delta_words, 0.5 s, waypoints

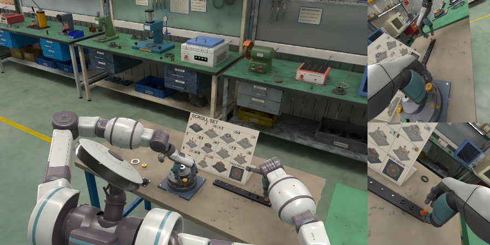R 405 1024 1121, 0 100 0, 51 0 86, 28, tips 21 34 153, 33 82 154, 9 82 154. L 3 1013 1201, 0 100 0, -99 0 -11, 34, tips 21 -31 154, 33 -85 155, 9 -85 155. Base. Camera 1104, 0 50 87, 100 0 0

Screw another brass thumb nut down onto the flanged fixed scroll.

R right 0 open 1t500500500i500500500m500500500 L near 1 ccw 15 close 1t500500500m500501500 B500500500
